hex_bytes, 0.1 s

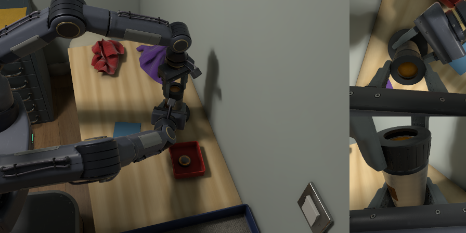R 50 1054 916, 19 35 92, 98 0 -20, 60. L 48 972 911, 0 100 0, -81 0 -59, 59. Base. Camera 1917, 4 77 63, 100 -5 0

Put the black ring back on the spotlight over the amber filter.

8008008008008008008C17FA8048027FF7FFAA88DD800800800
